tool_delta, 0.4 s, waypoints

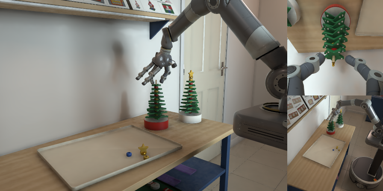R 79 191 1408, -22 93 30, -80 1 -61, 46, tips 0 -36 176, 30 124 157, 0 34 178, -30 125 157. Base. Camera 482, 0 20 98, 100 1 0

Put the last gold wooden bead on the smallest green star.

R543507459500499499502t500499500i500500500m500501500r500500500 B500500500
